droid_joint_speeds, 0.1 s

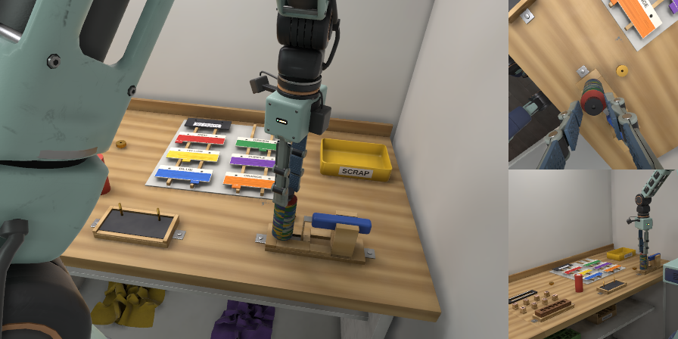R joints 40 29 23 111 -16 43 -76, 452 -168 140, 0 0 -100, 92 -38 0, 37. Torso joints 381. Base. Camera -67 -170 541, 81 10 -58, 15 -99 4

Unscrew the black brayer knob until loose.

[-0.41, -0.07, -0.50, 0.00, 0.37, -0.03, 1.77, 0.73, 0.000, 0.000, 0.000, 0.00]
